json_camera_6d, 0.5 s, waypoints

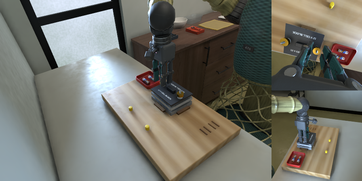R 106 -50 685, 11 80 59, -51 -47 72, 33. Camera 504, -11 -80 -60
{"arm": {"position": [0.106, -0.050, 0.685], "rotation": [-0.855, 0.381, -0.353, -0.507, -0.468, 0.723], "gripper": 0.033}}

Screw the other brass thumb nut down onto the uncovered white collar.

{"arm": {"position": [0.106, -0.050, 0.686], "rotation": [0.051, 0.591, -0.805, -0.993, 0.120, 0.024], "gripper": 0.033}}
